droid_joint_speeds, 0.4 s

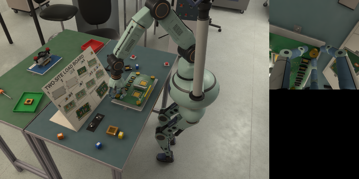R joints -35 26 110 -8 37 62, 367 263 48, 0 0 -100, 93 -37 0, 40, tips 0 -28 147, 24 14 147, -25 14 147. Torso joints 275. Base. Camera 69 1169 987, 15 -71 -68, -98 -21 1

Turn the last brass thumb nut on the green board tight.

[0.00, 0.00, 0.00, 0.00, 0.00, -0.06, 0.84, 0.000, 0.016, 0.000, -0.015, -0.009, 0.000, 0.015, -0.007, 0.000, 0.000, 0.000, 0.000, 0.000]
